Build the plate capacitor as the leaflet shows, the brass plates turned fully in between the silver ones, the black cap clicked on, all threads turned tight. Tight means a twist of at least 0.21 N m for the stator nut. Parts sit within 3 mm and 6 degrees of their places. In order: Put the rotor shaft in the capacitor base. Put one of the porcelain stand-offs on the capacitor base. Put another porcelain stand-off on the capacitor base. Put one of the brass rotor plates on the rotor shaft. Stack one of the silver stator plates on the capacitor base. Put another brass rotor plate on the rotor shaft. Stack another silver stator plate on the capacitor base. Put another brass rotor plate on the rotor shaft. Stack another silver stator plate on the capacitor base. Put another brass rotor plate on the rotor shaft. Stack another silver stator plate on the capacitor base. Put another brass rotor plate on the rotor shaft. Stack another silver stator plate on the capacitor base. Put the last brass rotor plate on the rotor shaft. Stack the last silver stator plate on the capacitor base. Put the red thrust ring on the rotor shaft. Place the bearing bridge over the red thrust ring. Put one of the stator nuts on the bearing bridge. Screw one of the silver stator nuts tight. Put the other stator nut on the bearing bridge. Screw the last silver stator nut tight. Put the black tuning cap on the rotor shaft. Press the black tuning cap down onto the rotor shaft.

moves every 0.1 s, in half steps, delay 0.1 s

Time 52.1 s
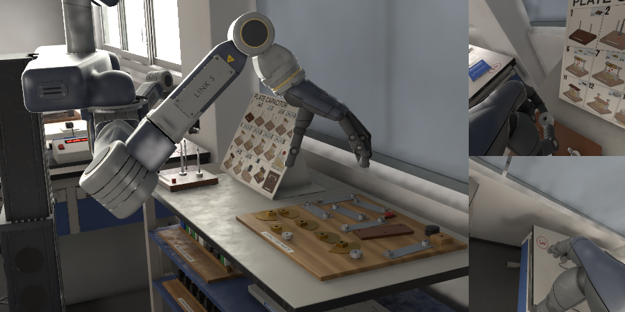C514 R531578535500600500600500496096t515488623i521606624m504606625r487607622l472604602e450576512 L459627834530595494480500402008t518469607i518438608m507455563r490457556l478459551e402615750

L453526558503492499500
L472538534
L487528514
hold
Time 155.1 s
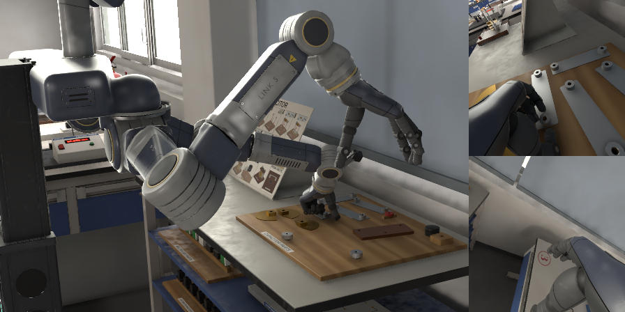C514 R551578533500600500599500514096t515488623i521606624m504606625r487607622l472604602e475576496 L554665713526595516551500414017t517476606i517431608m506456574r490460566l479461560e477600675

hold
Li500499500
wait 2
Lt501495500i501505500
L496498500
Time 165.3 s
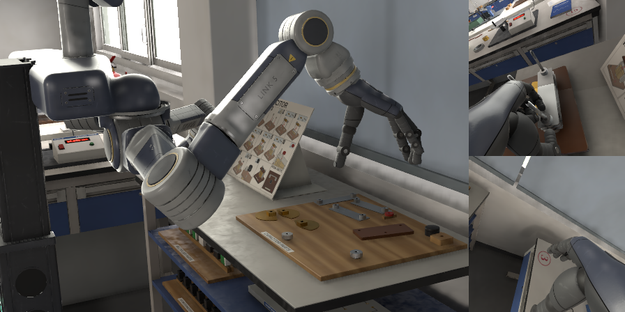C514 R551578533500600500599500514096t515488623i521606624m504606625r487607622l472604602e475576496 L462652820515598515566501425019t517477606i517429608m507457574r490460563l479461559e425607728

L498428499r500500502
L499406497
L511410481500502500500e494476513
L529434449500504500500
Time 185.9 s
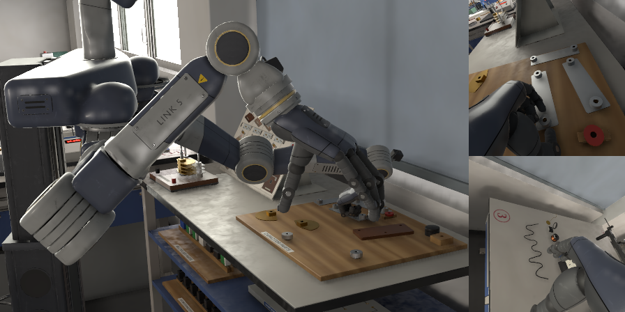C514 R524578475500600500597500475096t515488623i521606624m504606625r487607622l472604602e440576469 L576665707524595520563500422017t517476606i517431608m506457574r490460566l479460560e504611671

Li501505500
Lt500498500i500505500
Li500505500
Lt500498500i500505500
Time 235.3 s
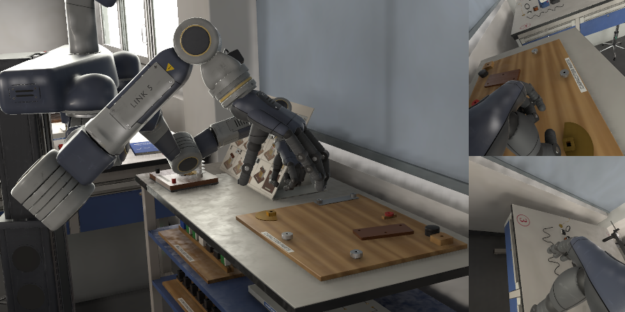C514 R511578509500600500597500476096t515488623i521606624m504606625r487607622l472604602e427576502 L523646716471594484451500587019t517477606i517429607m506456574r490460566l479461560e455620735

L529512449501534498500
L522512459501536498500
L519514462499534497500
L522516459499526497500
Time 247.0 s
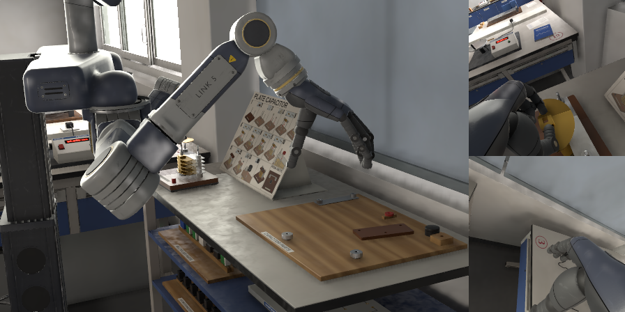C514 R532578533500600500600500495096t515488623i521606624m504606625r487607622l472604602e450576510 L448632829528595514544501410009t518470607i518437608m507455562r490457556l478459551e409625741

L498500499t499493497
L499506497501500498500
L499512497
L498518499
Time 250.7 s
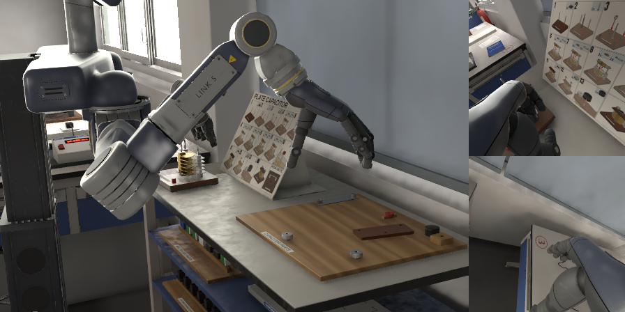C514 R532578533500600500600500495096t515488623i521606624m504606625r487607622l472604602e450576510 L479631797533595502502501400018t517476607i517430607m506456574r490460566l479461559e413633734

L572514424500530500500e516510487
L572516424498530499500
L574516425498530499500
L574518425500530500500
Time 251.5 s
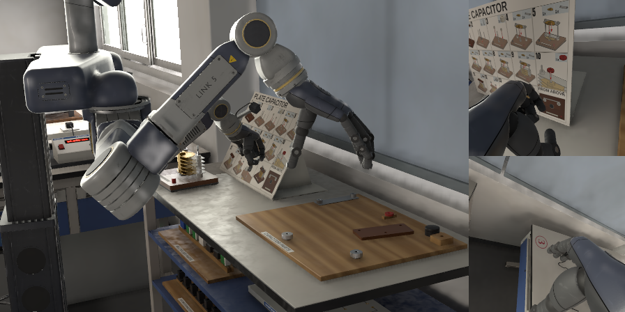C514 R532578533500600500600500495096t515488623i521606624m504606625r487607622l472604602e450576510 L512639762529595487458501409018t517476607i517430607m506456574r490460566l479461559e422636729

L573528427500530500500
L570528428500530500500
L569528427498530499500e531490505
L564528432500530500500
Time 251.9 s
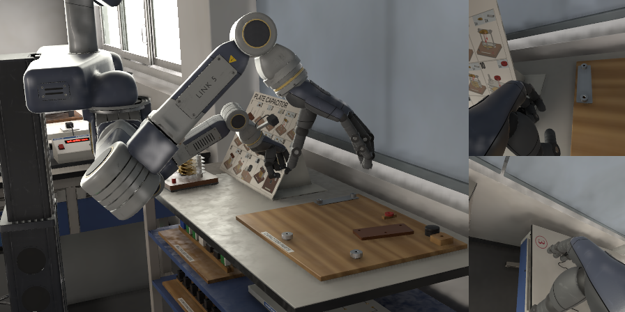C514 R532578533500600500600500495096t515488623i521606624m504606625r487607622l472604602e450576510 L528645745524595481438500421018t517476607i517430607m506456574r490460566l479461559e429636728

L556530441500528500500
L544536454501520498500
L531544468499510497500
L518538479
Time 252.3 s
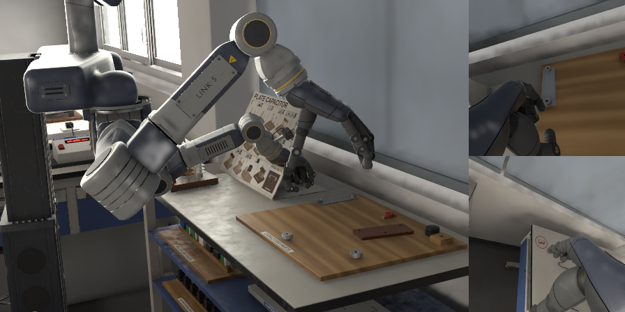C514 R532578533500600500600500495096t515488623i521606624m504606625r487607622l472604602e450576510 L539653733520595477425500434018t517476607i517430607m506456574r490460566l479461559e435634728

L506518492
hold
L497500503
hold
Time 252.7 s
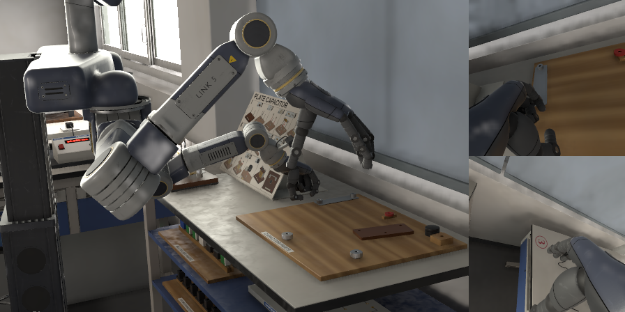C514 R532578533500600500600500495096t515488623i521606624m504606625r487607622l472604602e450576510 L541657731521595477425500434018t517476607i517430607m506456574r490460566l479461559e436635726

hold
hold
L497500503
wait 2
L499498502
hold
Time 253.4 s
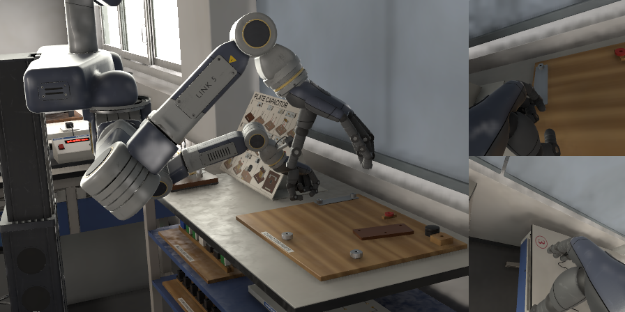C514 R532578533500600500600500495096t515488623i521606624m504606625r487607622l472604602e450576510 L541657732521595477425500434018t517476607i517430607m506456574r490460566l479461559e435635726

B500501499
B499508495
B499522486
L496500505500500500500 B498537476
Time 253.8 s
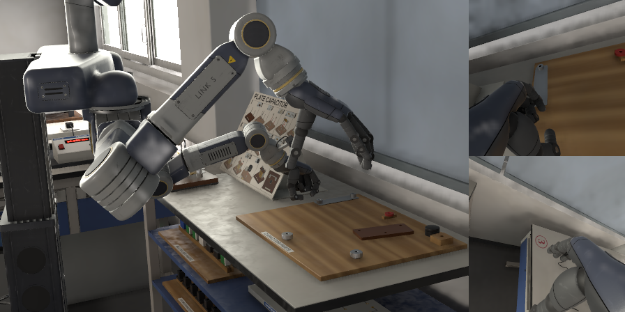C514 R531578533500600500600500495096t515488623i521606624m504606625r487607622l472604602e449576511 L542657732521595477425500434018t517476607i517430607m506456574r490460566l479461559e436635727

B498548468
B498555464
B498557463
B498554465
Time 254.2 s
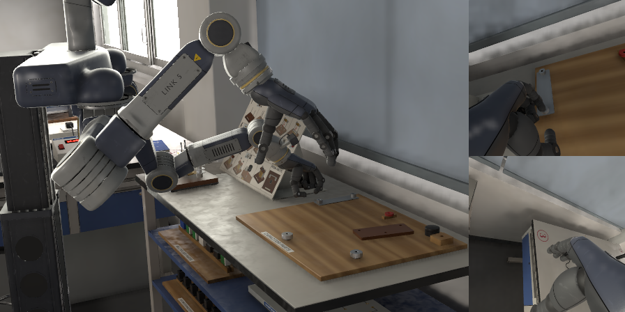C514 R516578542500600500599500486096t515488623i521606624m504606625r487607622l472604602e434576527 L545657739518595475419500441018t517476607i517430607m506456574r490460566l479461559e440635744

B499546469
B499535476
B499521486
hold
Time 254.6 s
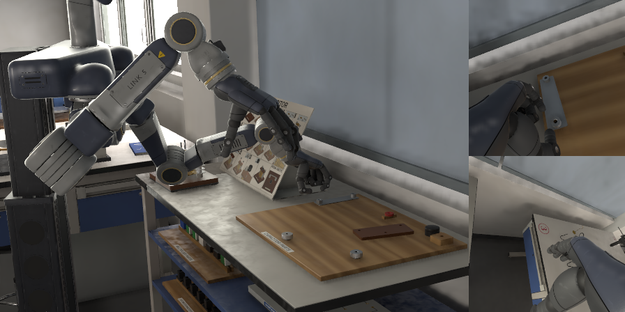C514 R503577553500600500597500476096t515488623i521606624m504606625r487607622l472604602e419576545 L550657746516595473414500449018t517476607i517430607m506456574r490460566l479461559e446635760

hold
hold
hold
hold
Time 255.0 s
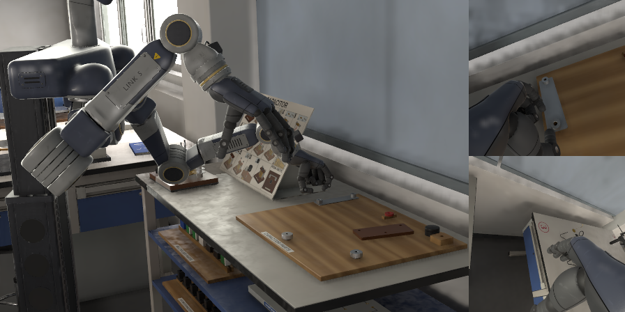C514 R502578552500600500597500476096t515488623i521606624m504606625r487607622l472604602e418576547 L551657745516595473413500450018t517476607i517430607m506456574r490460566l479461559e446635761

hold
hold
hold
hold
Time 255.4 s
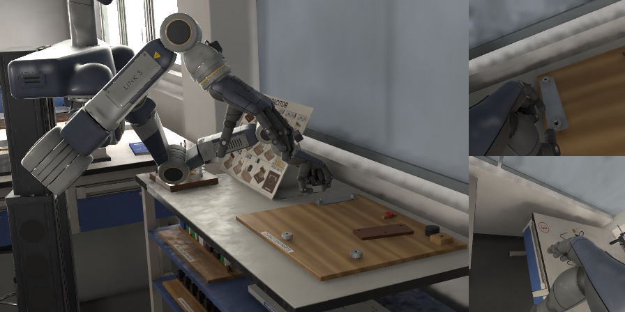C514 R502578553500600500597500476096t515488623i521606624m504606625r487607622l472604602e418576547 L551657746516595473413500450018t517476607i517430607m506456574r490460566l479461559e446635761

L502512490
L505526485500498500500
L503534488
L501532494
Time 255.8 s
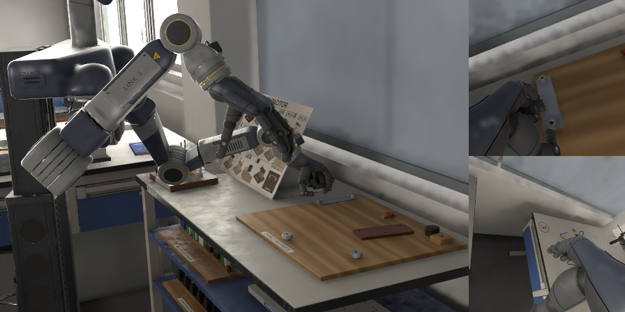C514 R502578553500600500597500476096t515488623i521606624m504606625r487607622l472604602e418576547 L551660744516595473414500450018t517476607i517430607m506456574r490460566l479461559e446635760

L498518499
L497506501
hold
L499498502
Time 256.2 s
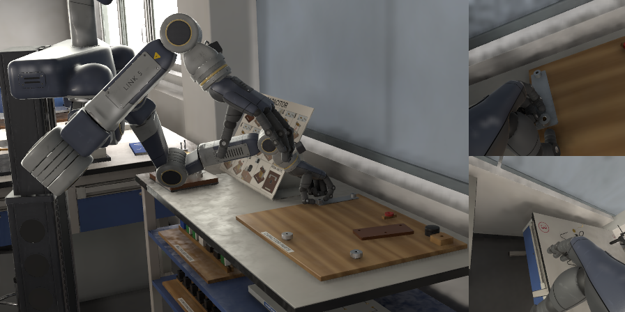C514 R502578553500600500597500476096t515488623i521606624m504606625r487607622l472604602e418576547 L552665743516595473414500449018t517476607i517430607m506456574r490460566l479461559e445637759

Lt501496499i501504500
Lt501495499
Li501505501
Li500505500
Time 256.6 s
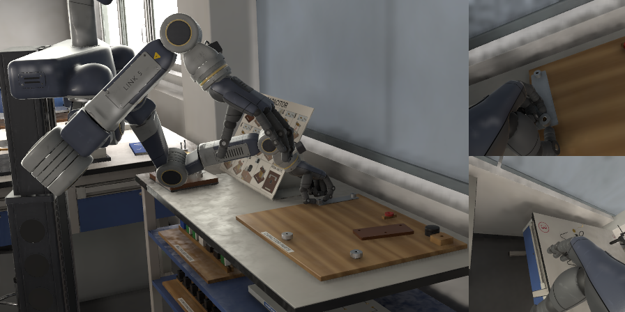C514 R502578553500600500597500476096t515488623i521606624m504606625r487607622l472604602e418576547 L552664743516595473414500449012t517472606i518434607m507456574r490460566l479461559e445636759

Li500505500
Lt500498501i500505500
Lt500497500i501505500
Lt500496500i501505500
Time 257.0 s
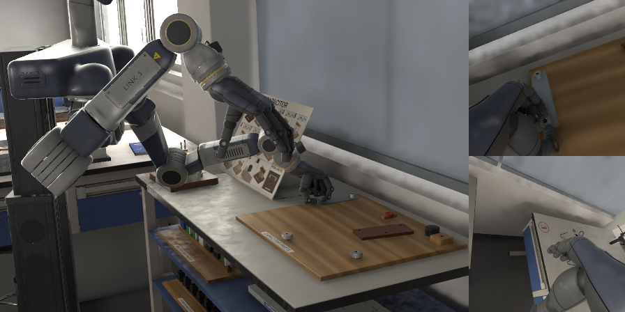C514 R502578553500600500597500476096t515488623i521606624m504606625r487607622l472604602e418576547 L552664743516595473414500449007t517470606i518439608m507456574r490460566l479461559e446636759

Lt500500499i500501499
Lt500498499i500503498m500500498r500500499l500500499
Lt501495497i501505496m500500497r500500497l500500497
Lt501494497i501506496m500500497
Lt500493497i501508496m500500497r500500497l501500497
Lm500500497r500500497l501499498
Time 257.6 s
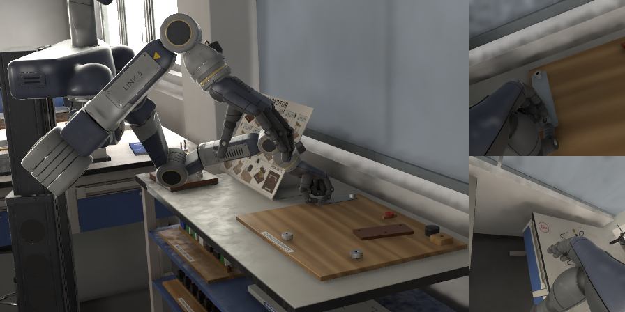C514 R502578553500600500597500476096t515488623i521606624m504606625r487607622l472604602e418576547 L552664743516595474414500449005t518468606i518440608m507456571r490460563l479460557e446636759

Lt500495498i502508497m500500497l501499498
Lt500498499i501505498m500500497r500500497l500500498
Lm500500497l500500498
L497494501m500500497r500499498
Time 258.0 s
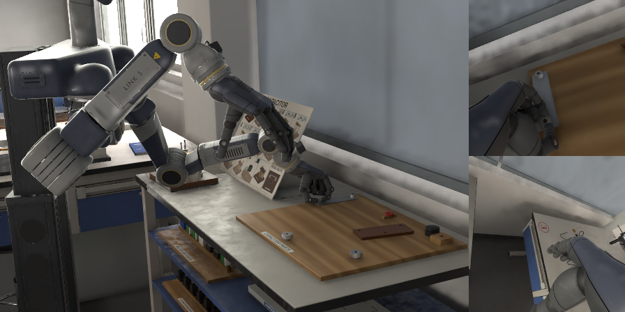C514 R502578553500600500597500476096t515488623i521606624m504606625r487607622l472604602e418576547 L552664743516595474414500449005t518468607i518440608m507456568r490460560l479460554e445636759

L497468501l500499499
L499438502
L499410502r499499499e531472524
L497394501e539462530
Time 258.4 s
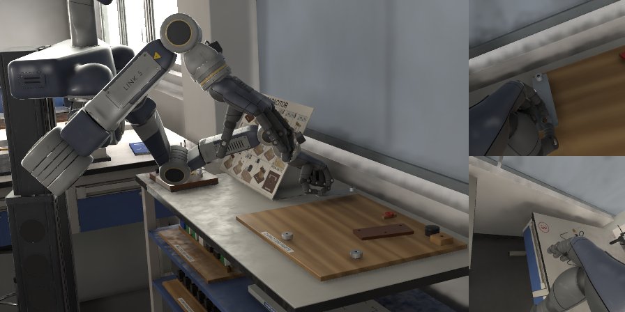C514 R502578553500600500597500476096t515488623i521606624m504606625r487607622l472604602e418576547 L552655743516595473414500449005t518468607i518440608m507456565r490459559l479459553e447635760

L497388501t499497498i501506497r500499499e545456528
L498390499i501507497m500499499r500499499l500500499e546454524
L499406502t499496498m500499498e541456520
L499428502i501508496r500499498l500499499e533462514
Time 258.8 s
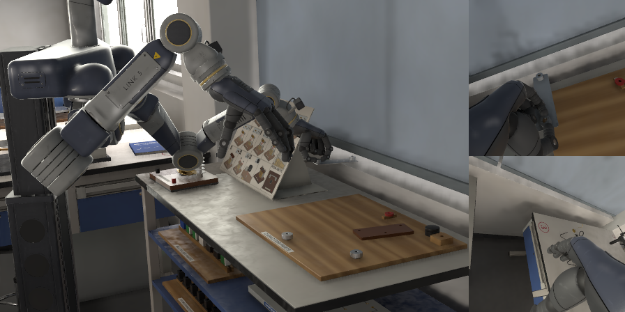C514 R502578553500600500597500476096t515488623i521606624m504606625r487607622l472604602e418576547 L552632743516595474414501449005t518468606i518440609m507455565r490458557l478459552e456626766

L499458502t500495497
hold
L497498501
hold
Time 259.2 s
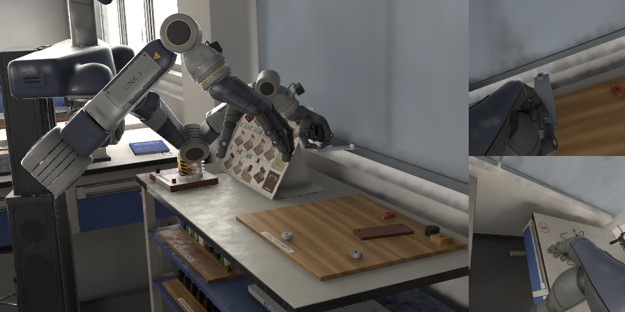C514 R502578553500600500597500476096t515488623i521606624m504606625r487607622l472604602e418576547 L552624743516595474414500449005t517468606i518440609m507455563r490457556l478458551e461621768

B500499501
B498494506
B494483515
B491471526
B488460536
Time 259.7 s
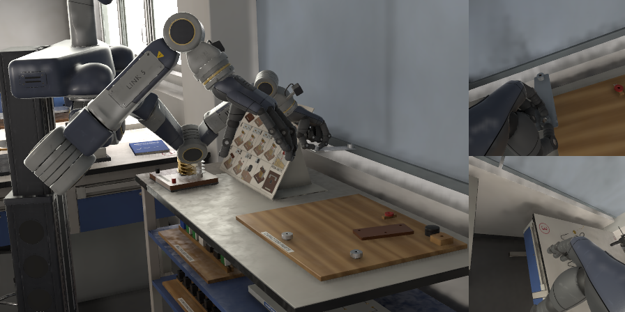C514 R504578553500600500597500478096t515488623i521606624m504606625r487607622l472604602e419576544 L550625744516595473415500447005t517468606i518440609m507455563r490457556l478458551e458621766

B485451544
B483445549
B483441553
B483440554
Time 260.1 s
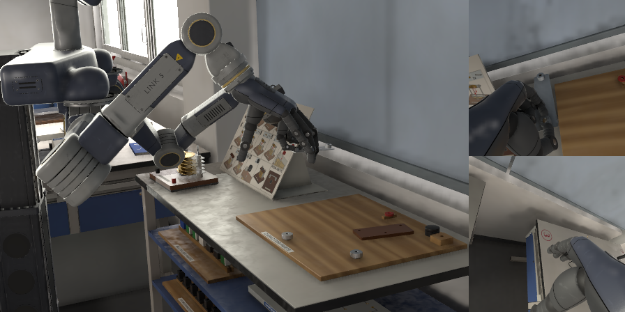C514 R513578545500600500600500490096t515488623i521606624m504606625r487607622l472604602e430576527 L533624741520595476422500437005t517468606i518440609m507455563r490457556l478458551e440621752

B483442552
B484447548
B486453543
B489462535
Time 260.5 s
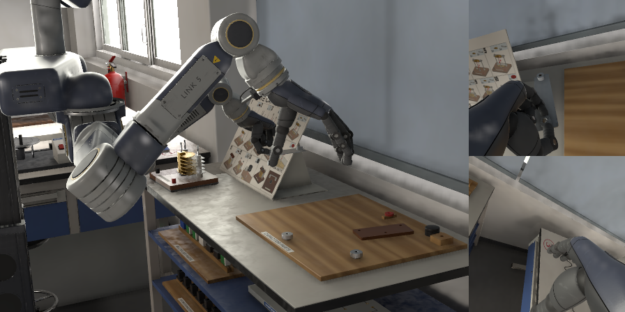C514 R526578539500600500600500506096t515488623i521606624m504606625r487607622l472604602e447576508 L515624735523595480433500426005t517468606i518440609m507455563r490457556l478458551e421621732

B492473524
B495485513
hold
hold
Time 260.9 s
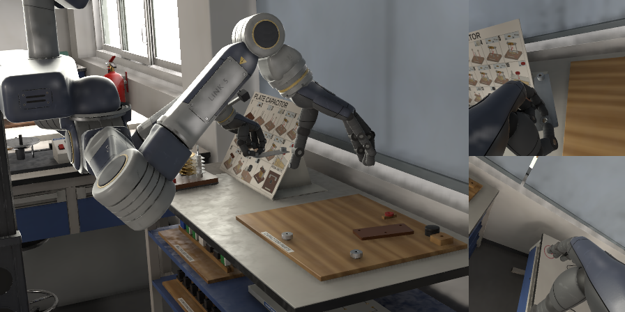C514 R533578536500600500599500514096t515488623i521606624m504606625r487607622l472604602e457576499 L507624731524595482439500421005t517468606i518440609m507455563r490457556l478458551e413621720

hold
hold
hold
hold
